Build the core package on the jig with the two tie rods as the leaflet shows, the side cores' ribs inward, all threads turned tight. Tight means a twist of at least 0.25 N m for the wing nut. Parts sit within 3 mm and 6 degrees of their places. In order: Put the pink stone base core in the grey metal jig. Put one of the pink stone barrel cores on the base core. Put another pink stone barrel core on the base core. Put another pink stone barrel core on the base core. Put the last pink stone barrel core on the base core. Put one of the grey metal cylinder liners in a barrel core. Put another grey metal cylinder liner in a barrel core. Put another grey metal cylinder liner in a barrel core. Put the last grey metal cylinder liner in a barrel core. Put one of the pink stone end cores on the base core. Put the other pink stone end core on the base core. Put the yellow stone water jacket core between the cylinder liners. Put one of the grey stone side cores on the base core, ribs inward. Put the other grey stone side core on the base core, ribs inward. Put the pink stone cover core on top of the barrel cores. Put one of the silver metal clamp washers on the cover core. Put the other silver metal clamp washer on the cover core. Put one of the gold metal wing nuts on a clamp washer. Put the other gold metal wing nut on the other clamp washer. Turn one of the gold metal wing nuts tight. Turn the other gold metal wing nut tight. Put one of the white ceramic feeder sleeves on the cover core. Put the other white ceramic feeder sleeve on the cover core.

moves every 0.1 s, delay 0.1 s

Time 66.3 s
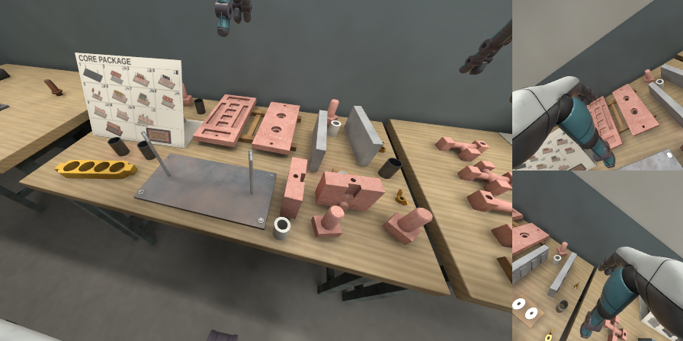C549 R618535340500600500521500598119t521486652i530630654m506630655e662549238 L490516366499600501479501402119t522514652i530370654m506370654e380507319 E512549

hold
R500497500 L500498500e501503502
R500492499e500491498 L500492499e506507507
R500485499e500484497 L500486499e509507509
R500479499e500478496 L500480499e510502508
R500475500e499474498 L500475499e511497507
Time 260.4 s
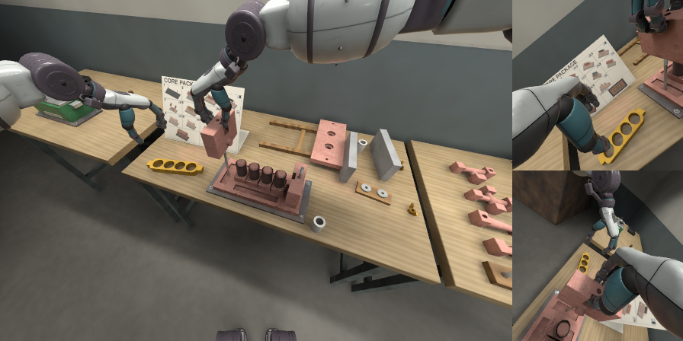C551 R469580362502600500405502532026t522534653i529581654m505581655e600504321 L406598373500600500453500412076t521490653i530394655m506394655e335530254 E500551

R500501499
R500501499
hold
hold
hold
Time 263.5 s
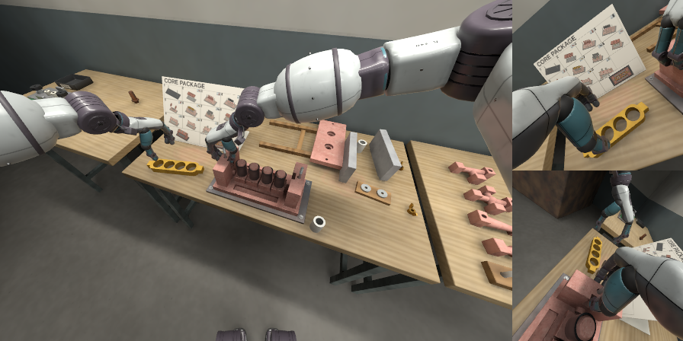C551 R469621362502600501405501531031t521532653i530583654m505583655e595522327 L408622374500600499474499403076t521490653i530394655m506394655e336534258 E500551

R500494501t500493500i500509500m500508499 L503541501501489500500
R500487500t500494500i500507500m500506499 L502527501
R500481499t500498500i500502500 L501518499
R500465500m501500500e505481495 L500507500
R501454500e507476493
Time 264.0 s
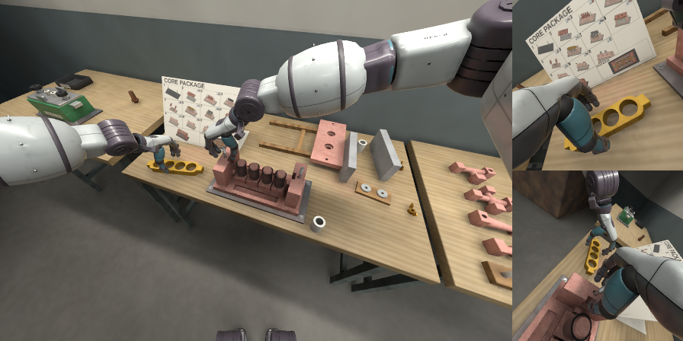C551 R469615362502600501405501531044t521526653i530590654m505590654e596521327 L409639374501600499487499401076t521490653i530394655m506394655e339540264 E500551

R509453501e513479491
R521461502e521485487
R540478506499500499500e533494483
R556496508498501498500e541505480
R564506510e546510476
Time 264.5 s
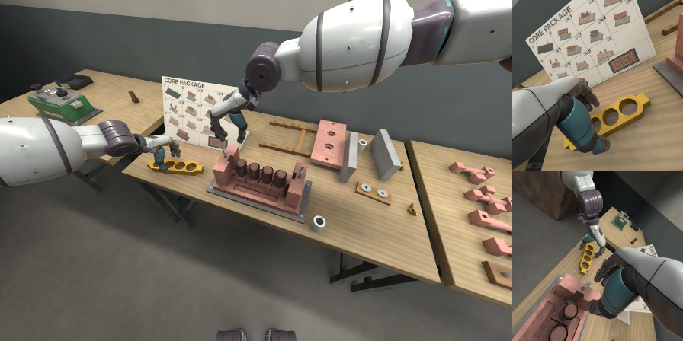C551 R482597364503600501405502531043t521526653i530589654m506590654e606511321 L409639375501600500487500401076t521490653i530394655m506394655e339540265 E500551

R565510510499501498500e545513475
R563510509499500498500e541514475
R562510509498500498500e538514474
R563510509498501498500e536514473
R564510510499501498500e532511473
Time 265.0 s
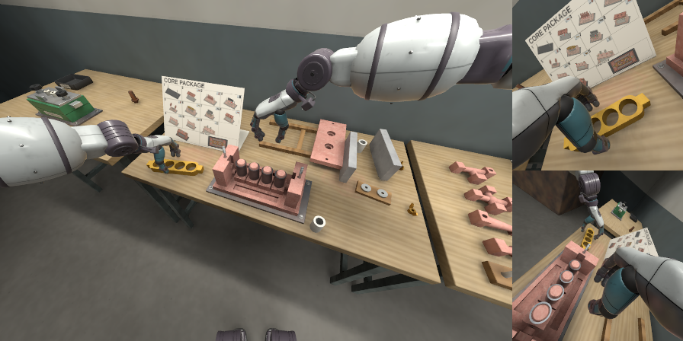C551 R515601369505600499406505532043t521526653i530589654m506590654e629518307 L409639375501600500487500401076t521490653i530394655m506394655e339540264 E500551

R564510510499501498500e531512472
R563509509499501498500e527513474
R563511509498501497500e524512475 Le501500502
R563509510e521508476
R562508510499500498500e518507478
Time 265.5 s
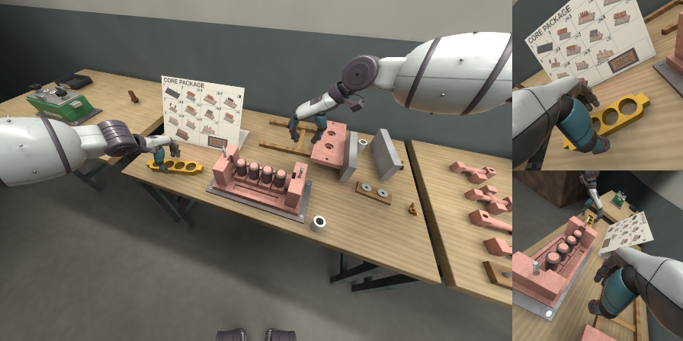C551 R549606374508600497406509534043t521526653i530589654m506590654e645525292 L409638374500600500487500401076t521490653i530394655m506394655e339540264 E500551

R563512509499501498500e516510480
R563509510499501497500e515509480
R563508510e512507483
R562510509499501498500e510508486
R561510509499501498500e508507488
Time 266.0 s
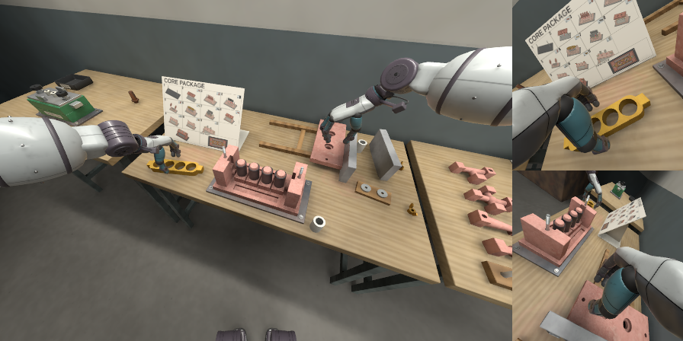C551 R583612380511599496407511535043t521526653i530589654m506590654e654530281 L409639375500600500487500401076t521490653i530394655m506394655e339540265 E500551

R552511507e505507493
R540508507500500498500
R522513503
R507510501 L499500500
R499506500
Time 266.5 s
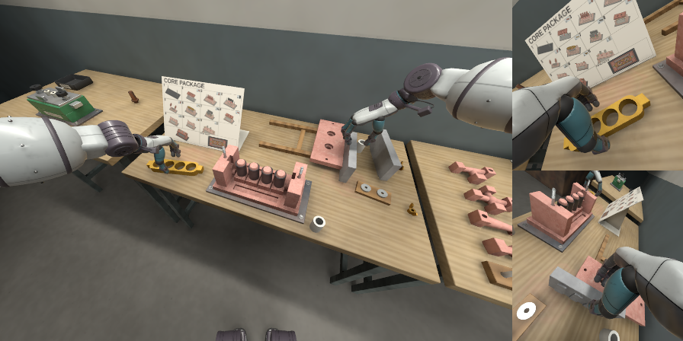C551 R603618383513599495407513535043t521526653i530589654m506590654e657534277 L408639375500600500487500401076t521490653i530394655m506394655e339540265 E500551

R499502500
hold
hold
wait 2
R499500501
hold
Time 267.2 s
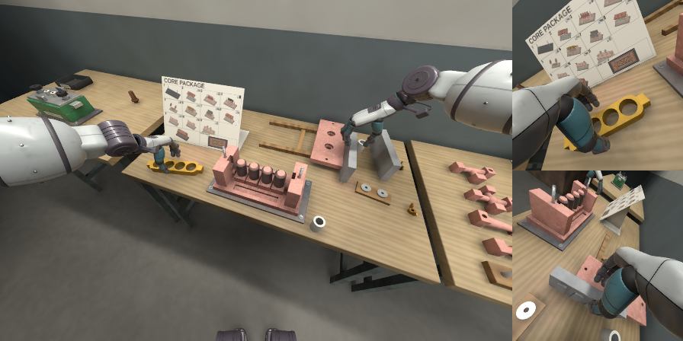C551 R603619383513599495407514535043t521526653i530589654m506590654e657534277 L408639374500600500487500401076t521490653i530394655m506394655e339540264 E500551

R500500501
hold
hold
L501504503
L503510505500500501500
L502518504
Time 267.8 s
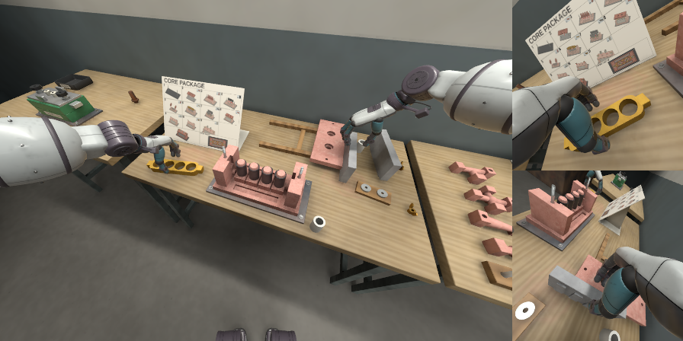C551 R603619383513599495407514535043t521526653i530589654m506590654e657534278 L409639375501600500487500401076t521490653i530394655m506394655e339540265 E500551

L501522501t500496500m500502500
L500519500t500493500i500503500m500505500
L500512500m500505500
L500506500501500500500t500495500i500503500m500505500
Lt500496500i500504500m500505500
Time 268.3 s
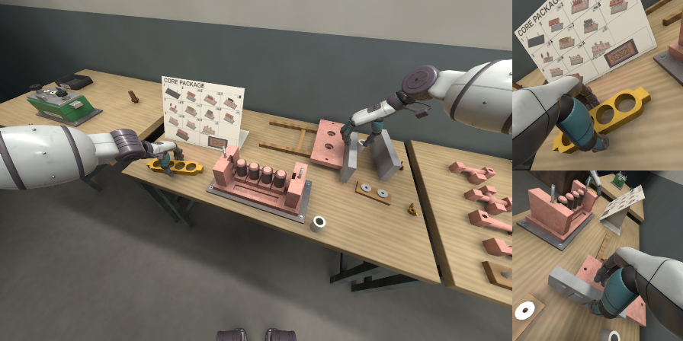C551 R603619383513599495407514535043t521526653i530589654m506590654e657534278 L409648376500600499487499401067t521485653i530396655m506398655e341543268 E500551

Lm500505500
Lt500497500i500504500m500501500
L500500499t500497500i500505500
Lt500497500
Lt500501500i500500499
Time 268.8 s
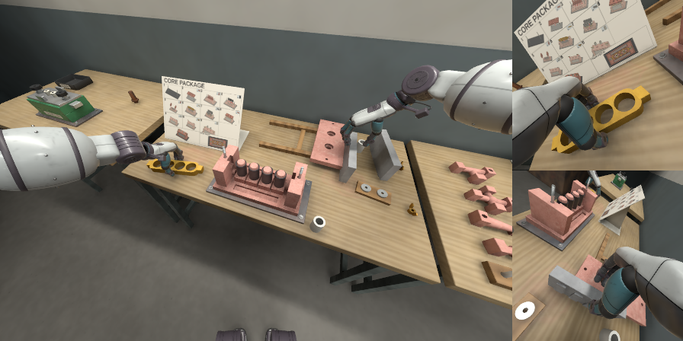C551 R603619383513599495407514535043t521526653i530589654m506590654e657534278 L409649376500600500487500401059t521480653i530401655m506401655e341544268 E500551

Lt501491499i500507499m500505499
Lt502480497i500514498m500509498
Lt502471494i500520497m500511497
hold
Lt502471493i499520496m500512497
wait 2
L500491500i500520497
L502479500e498490497
L510461498e497484495
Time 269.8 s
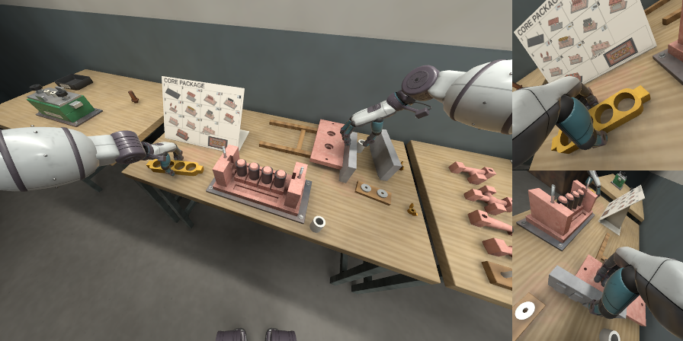C551 R603619383513599495407514535043t521526653i530589654m506590654e657534277 L409648376500600500487500401054t521478653i530404654m506403654e340544268 E500551

L520448495500501500500e498482496
L527441494500502500500e498481496
L530440493e500483499
L531440493499502500500e502481503
L532442493499503500500e503481505
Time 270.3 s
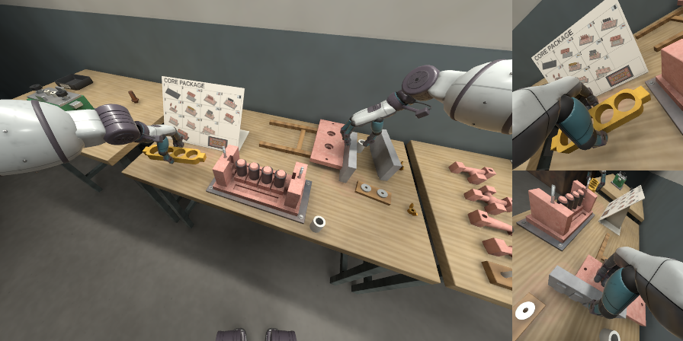C551 R603619383513599495407514535043t521526653i530589654m506590654e657534278 L419623373500600501485501401054t521478653i530404655m506403654e339535266 E500551

L532442492e505480508
R500498501500500500500e499496501 L535443492500502500500
L545462488499503500500
L556480487499504500500
L563497484499504500500
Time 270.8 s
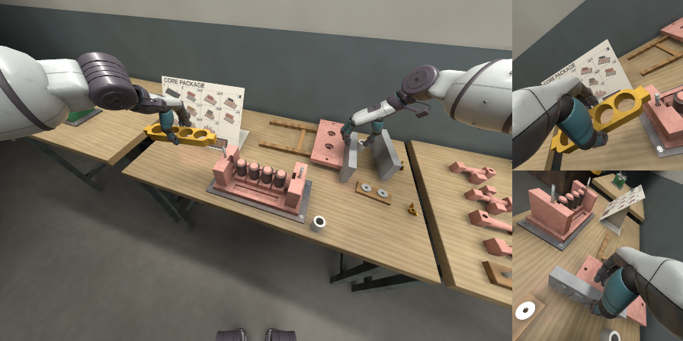C551 R603618383513599495407514535043t521526653i530589654m506590654e657533278 L437595369500600501481501402054t521478653i530404655m506403654e342525271 E500551

L565498485500504500500e527493540
R500499500 L565499484500505500500e531491541
L564499483500505500500e534490542
L563499483500504500500e538491543
L563499483500504500500e541492542
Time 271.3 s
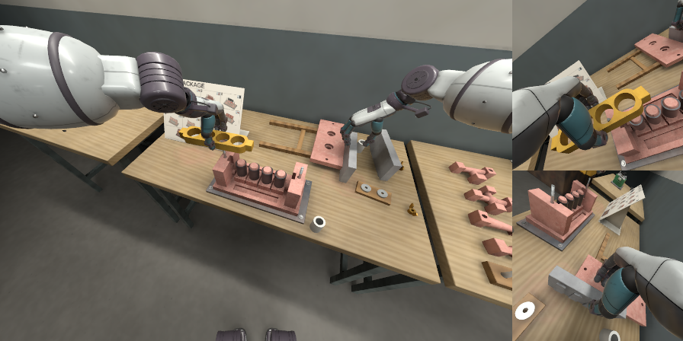C551 R603618383513599495407514535043t521526653i530589654m506590654e656533278 L471595360499600500473500404054t521478653i530404655m506403654e357521292 E500551

L564498484500504499500e545493541
Re500502500 L562501484500504499500e546497538
L548512487500504500500e540505531
Re500497500 L532524491e529512522
L514533496e514518513
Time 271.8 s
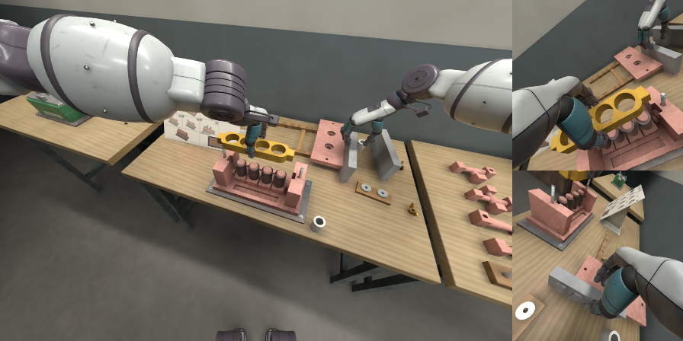C551 R603618383513599495407514535043t521526653i530589654m506590654e656534277 L502596352499600500467500406054t521478653i530404655m506403654e380518312 E500551

L503531499e505519506
L498525499e502517503
L499514499e499510501
L501505500
L501501500
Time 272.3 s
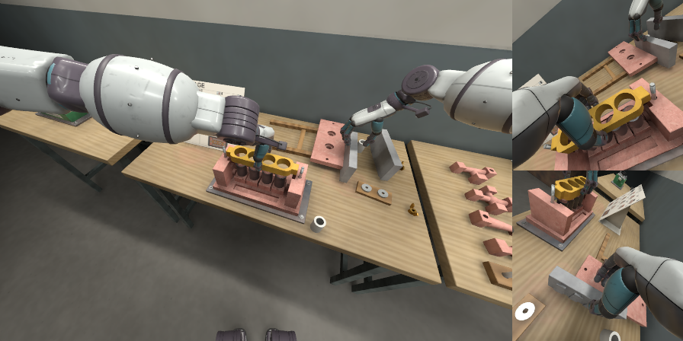C551 R603618383513599495407514535043t521526653i530589654m506590654e657533278 L506610351500600500466500406054t521478653i530404655m506403654e385526316 E500551

hold
L499500500
hold
hold
hold
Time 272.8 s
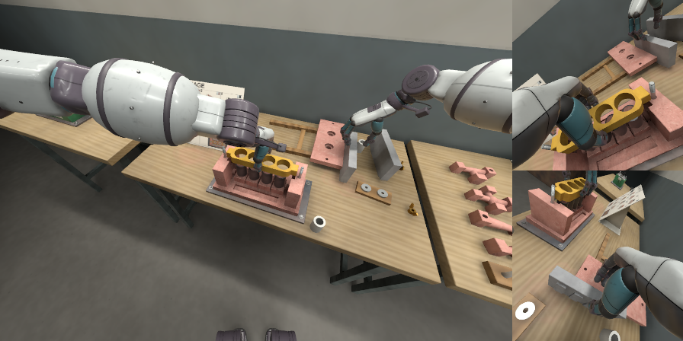C551 R603618383513599495407514535043t521526653i530589654m506590654e657533278 L506611351500600500466500406054t521478653i530404655m506403654e385527316 E500551

hold
L499501499
L498503499499501499500
L497505498
L497504499
L499505499
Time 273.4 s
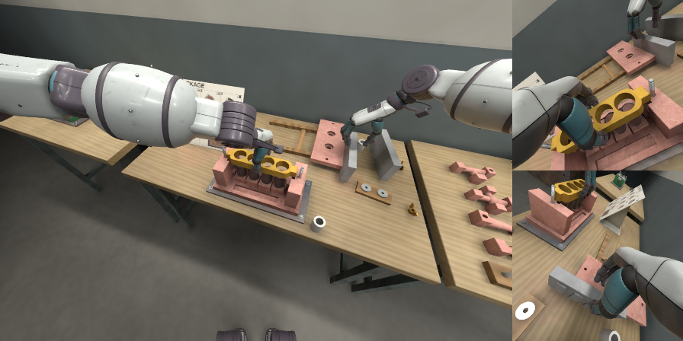C551 R603618383513599495407514535043t521526653i530589654m506590654e657533278 L505613350501600499465499406054t521478653i530404655m506403654e383528316 E500551

L500505500
L500505500
L500504500
L500505500
L500505500
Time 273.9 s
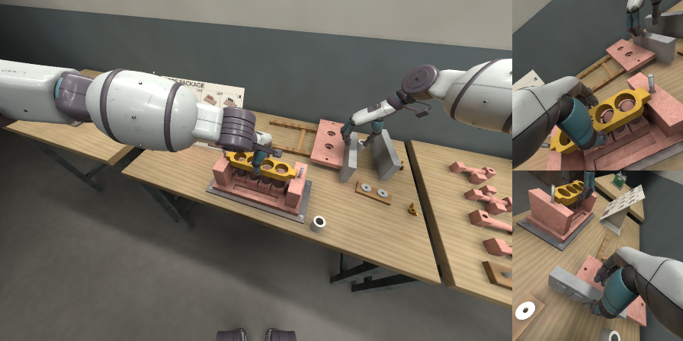C551 R603618383513599495407514535043t521526653i530589654m506590654e656533278 L505616350501600499465500406054t521478653i530404655m506403654e383531316 E500551

L500505500e502500501
L500505500
L500506500
L499507500
L500506500
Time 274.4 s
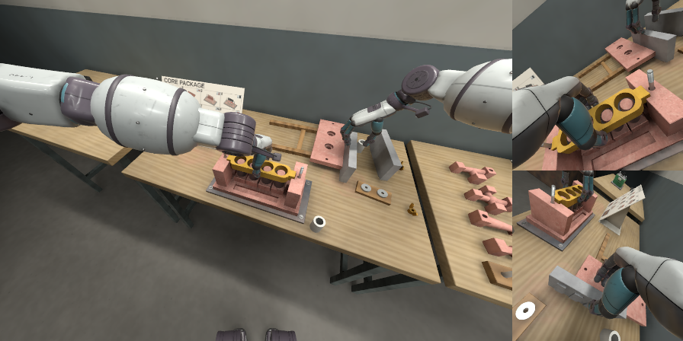C551 R603618383513599495407514535043t521526653i530589654m506590654e656533278 L505619350501600499465500406054t521478653i530404655m506403654e383532316 E500551

L500505500
L500505499
L500504500
L500505500
L500505500
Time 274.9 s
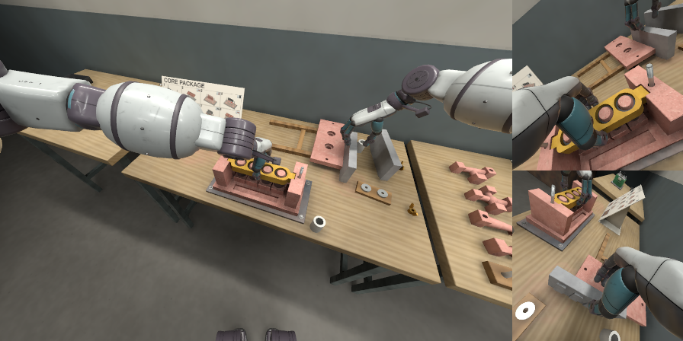C551 R603618383513599495407514535043t521526653i530589654m506590654e657533278 L505622350501600499465500406054t521478653i530404655m506403654e384534317 E500551

L500505500t501471493m501511498
L500504500
L500505499
L499505499
L499505500e500501500
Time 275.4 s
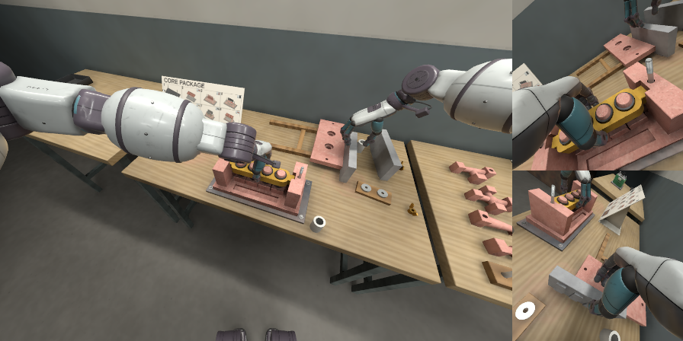C551 R603618383513599495407514535043t521526653i530589654m506590654e656533278 L505625350501600499466500406054t521478653i530404655m506403654e384537317 E500551

Le500499500
L500499500500500500500
hold
hold
hold
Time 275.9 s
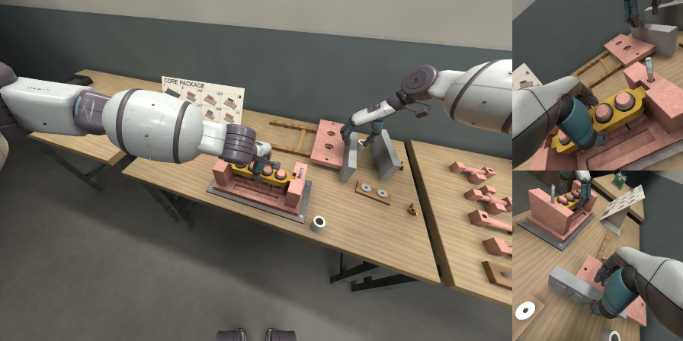C551 R603619383513599495407514535043t521526653i530589654m506590654e656534278 L505625350501600500466500406054t521478653i530404655m506403654e384537317 E500551

hold
hold
R500505500 L500499500t501475495i499517497m500509499
R500511500 Lt500489498i500507499m500504499
R500518500 Lt500501500i501500500m500500499
R500521500t500501500i500499500m500498500 Li500499500m500499500
